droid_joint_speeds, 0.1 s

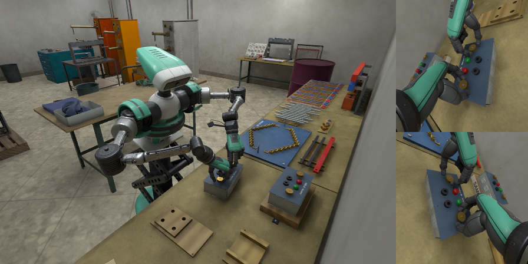R joints 92 57 -76 107 91 -61 -8, 534 -132 81, 0 -1 -100, 56 83 -1, 29, tips 15 27 124, 24 71 125, 7 71 125, -9 40 61, -21 39 55. L joints 105 40 -91 112 72 -59 35, 513 5 85, 0 0 -100, -74 67 0, 28, tips 18 -27 124, 24 -70 125, 6 -71 126, -9 -40 61, -21 -40 55. Torso joints 173. Base. Camera 936 -762 721, -56 68 -48, 78 63 -1

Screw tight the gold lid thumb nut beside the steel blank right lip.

[-0.08, -0.54, 0.18, -0.99, 1.04, -0.93, -2.42, 0.70, 0.000, 0.000, 0.000, 0.000, 0.000, 0.000, 0.000, -0.012, 0.002, 0.000, 0.000, 0.000, 0.000, 0.000, 0.000, 0.22, -0.53, -0.22, -0.03, -0.55, -1.10, 2.09, 0.71, 0.000, 0.000, 0.000, 0.000, 0.000, 0.000, 0.000, 0.000, 0.000, 0.000, 0.000, 0.000, 0.000, 0.000, 0.000, 0.004, 0.000, 0.000, 0.00]
